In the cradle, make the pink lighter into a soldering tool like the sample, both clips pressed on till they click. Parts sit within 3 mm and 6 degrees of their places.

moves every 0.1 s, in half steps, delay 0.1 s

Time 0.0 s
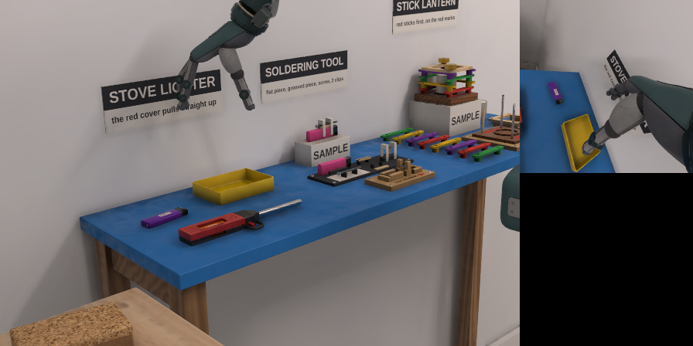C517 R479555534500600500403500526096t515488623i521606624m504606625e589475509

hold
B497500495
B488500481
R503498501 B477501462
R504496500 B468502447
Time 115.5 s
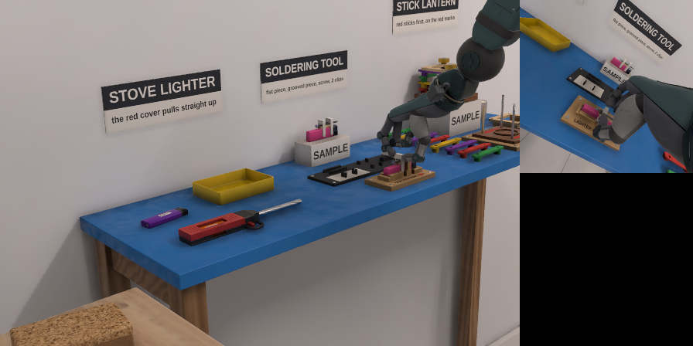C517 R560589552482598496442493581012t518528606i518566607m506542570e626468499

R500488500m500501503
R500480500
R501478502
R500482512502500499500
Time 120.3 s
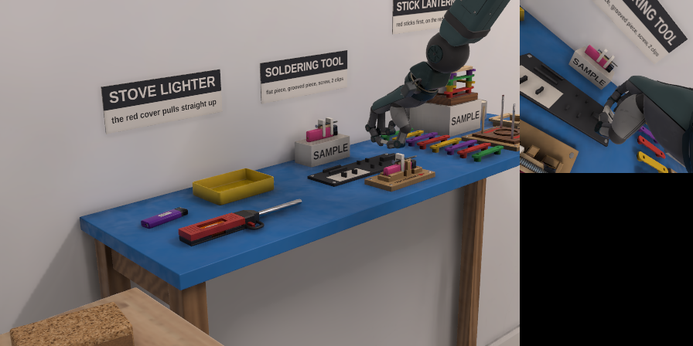C517 R558589579492600501442494581004t518532607i518559608m506544567e621473510

R466490413492502514500
R461500406491500515500
R460502404488500515500
R458502404488498515500
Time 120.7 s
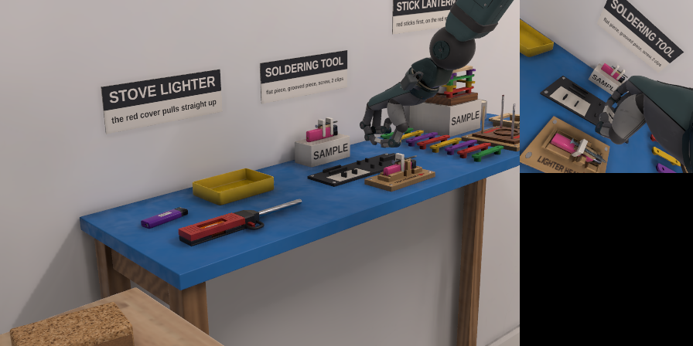C517 R551586561481598495443493582003t517533606i518559608m506544567e622470502

R458504404488498515500
R463514412490498514500
R472534430490498511500
R480542454493498507500
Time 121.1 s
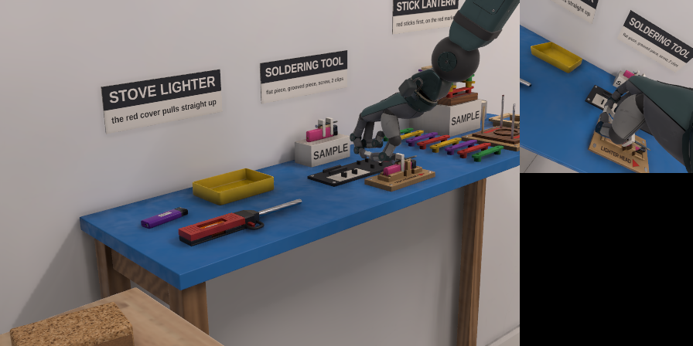C517 R543589542472595487443494582003t517533606i518559608m506544567e619470498

R489536479
R496526493
R499514498
R500506500
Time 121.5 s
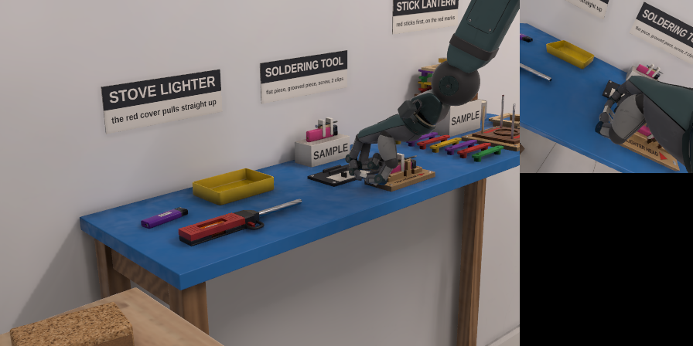C517 R542596537470594485442495581003t517533606i518559608m506544567e614473500

hold
hold
R503502501
R504504502
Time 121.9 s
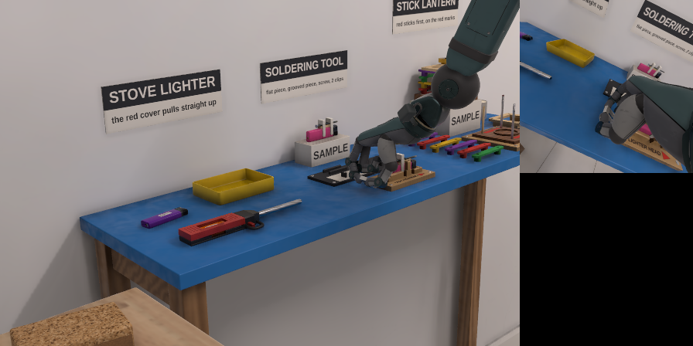C517 R542596537470594485442495582003t517533606i518559608m506544567e614473501

R505506504501500497500
R506506506
R507502507502500499500
R509496506502500499500
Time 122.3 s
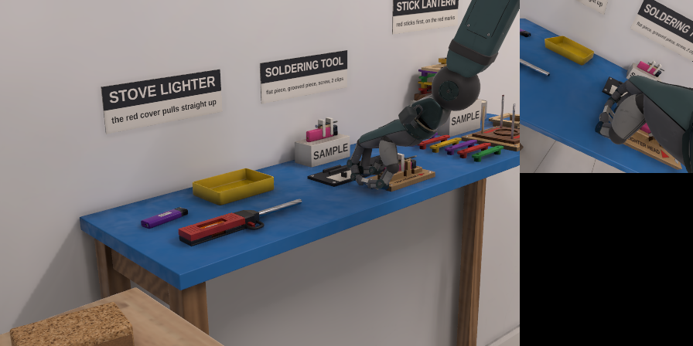C517 R543597538471595486442495581003t517533606i518559608m506544567e613473501

R509492506
R508492505501500497500
R508494505
R509496506502500499500
